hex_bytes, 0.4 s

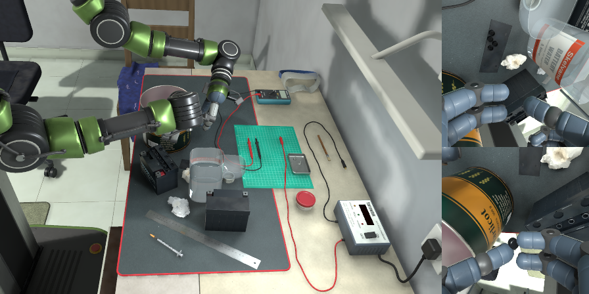R -95 708 836, -26 91 33, -5 33 -94, 2, tips 0 -10 129, 12 10 130, -12 8 130. L 4 727 869, -28 83 -48, 12 -47 -87, 14, tips 0 16 130, 12 -15 131, -12 -15 130. Base. Camera 862, 5 67 74, 100 -7 0

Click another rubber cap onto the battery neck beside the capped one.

7EF9B183A5149DD81CFFC80080080080080080080080080089A7DA8CAAA08BBA89E3A800800800800800800800800800800800800
